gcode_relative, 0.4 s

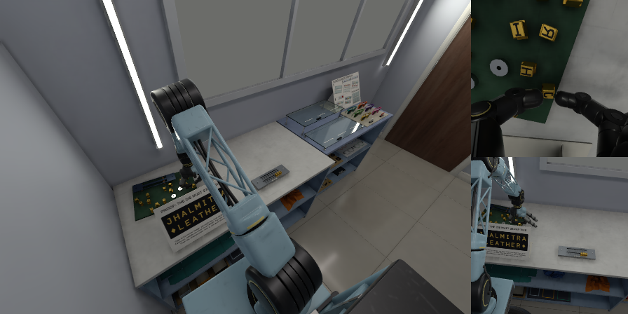R 746 15 833, 0 0 -100, 12 -99 0, 15, tips 0 -21 158, 30 124 157, 0 18 160, -30 124 157. Base. Camera 11 161 1731, 62 -37 -69, -52 -86 0

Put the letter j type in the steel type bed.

G91 G1 X0.4 Y0.6 Z-2.0 A0.0 B0.0 C0.0 S5.2
M100 (thumb) 0.0 4.0 -1.4
M100 (index) 0.0 -1.0 1.0
M100 (middle) 0.0 -4.1 -1.4
